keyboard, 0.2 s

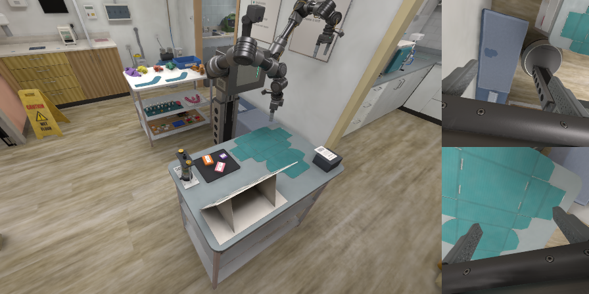R 363 611 1034, 9 99 14, 38 -16 91, 110. L 706 333 1392, 0 100 0, -84 0 -55, 110. Base. Camera 1659, 3 66 75, 100 -4 0

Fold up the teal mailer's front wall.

R> a13 f24 w1 i2 e16 j2
